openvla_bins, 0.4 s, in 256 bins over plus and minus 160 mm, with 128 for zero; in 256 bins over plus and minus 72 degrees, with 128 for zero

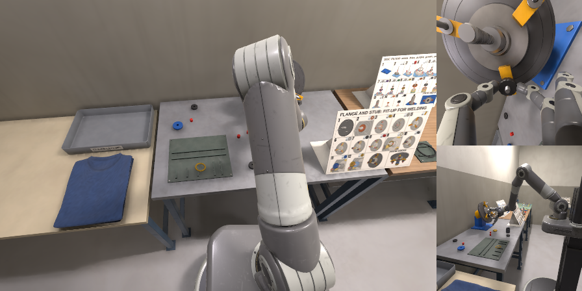R 237 -216 961, -11 -48 87, 27 83 49, 33, tips 0 -32 175, 30 104 173, 0 24 176, -30 105 172. Base. Head 0 54. Camera 1693, 0 -59 -81

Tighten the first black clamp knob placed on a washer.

127 128 129 119 87 204 30 128 124 130 128 128 128 128 133 131 128 122 130 128 128 128 128 128
